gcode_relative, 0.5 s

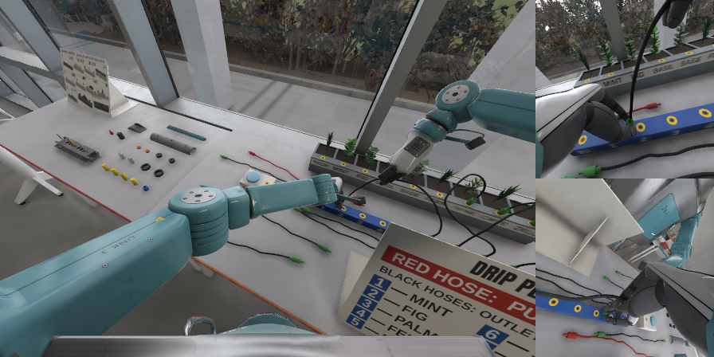R 459 -316 204, 13 12 -98, -66 75 0, 0, tips 13 41 124, 17 50 125, 6 45 63. L 485 -243 61, -11 -41 -90, -98 21 2, 3, tips 15 -33 124, 16 -57 126, 7 -44 66. Base. Head 0 50. Camera 130 0 606, 64 0 -77, 0 -100 0

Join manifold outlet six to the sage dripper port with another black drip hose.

T1 G91 G1 X0.0 Y0.0 Z0.0 A0.0 B0.0 C0.0 S22.5
T1 M100 (thumb) -0.5 -30.5 3.7
T1 M100 (index) -4.1 33.8 3.9
T1 M100 (middle) 0.0 -2.2 9.9
T2 G91 G1 X0.0 Y0.0 Z0.0 A0.0 B0.0 C0.0 S0.0
T2 M100 (thumb) 0.3 -0.9 -0.4
T2 M100 (middle) 0.1 -1.2 -3.5
